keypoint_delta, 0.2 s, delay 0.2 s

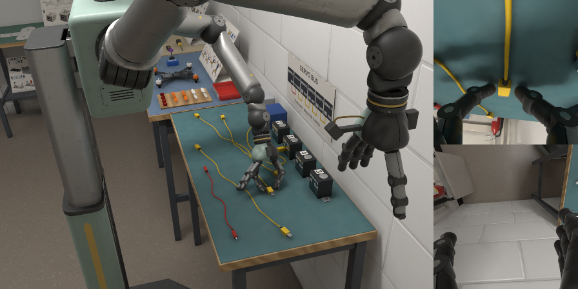R 247 455 626, 0 100 0, -23 0 97, 126, tips 0 -75 145, 23 74 147, 0 74 147, -23 74 147. L 127 870 1207, 10 84 -54, 96 5 26, 23, tips 0 21 144, 23 -103 129, 0 -21 146, -23 -102 129. Base. Camera 888, -3 50 87, 100 6 0

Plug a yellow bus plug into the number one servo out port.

R501501500 L500503499492500498506500502t500497501i500500500m500504500r500500500 B500500500
